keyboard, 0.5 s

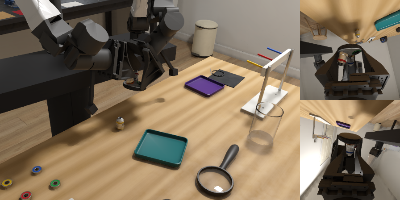R -41 382 756, 68 28 68, -73 16 67, 32. L -19 415 767, -58 54 -61, 66 -12 -74, 69. Camera 510, 3 52 85, 100 -6 0

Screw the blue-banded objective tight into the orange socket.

R> d2 r7 s2 k4 q23 x14 L> d5 r10 s8 i2 e27 l3 x10
